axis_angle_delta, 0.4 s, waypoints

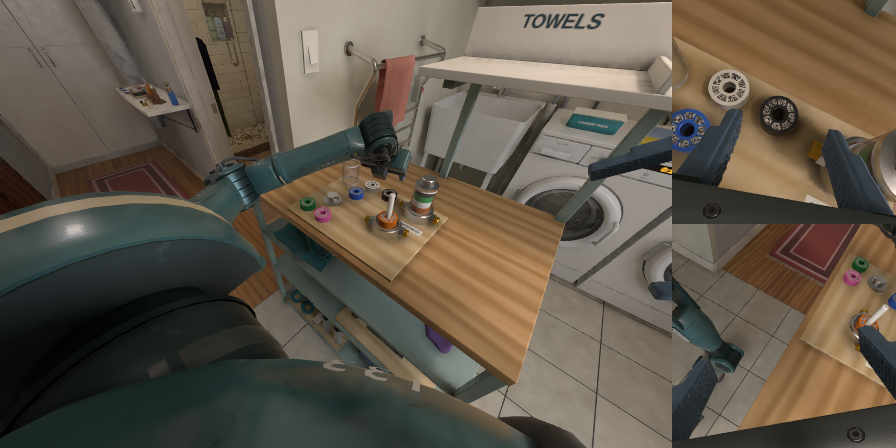R 380 -44 306, -26 74 -62, 77 55 34, 110. L 598 315 124, 66 16 -73, 23 -97 1, 63. Base. Camera 91 56 438, 55 49 -68, 67 -74 0

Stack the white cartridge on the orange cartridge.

left position: 2.7 6.9 -4.5; rotation: 0.02 -0.01 1.00 12.4
